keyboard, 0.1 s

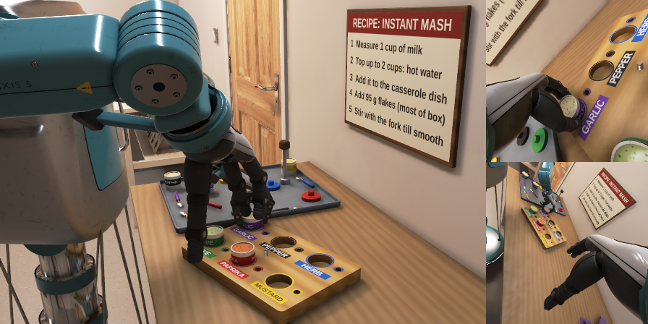R -30 227 472, 0 100 0, 48 0 88, 96, tips 15 -12 123, 21 106 124, 4 106 125. L 1 478 1035, 0 100 0, -96 0 -29, 43, tips 16 -17 124, 24 -75 125, 6 -75 125. Base. Camera 530, -1 31 95, 100 5 0

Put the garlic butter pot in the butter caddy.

L> f1 x5 thumb -2 22 4 index 1 -9 2 middle 0 -9 3
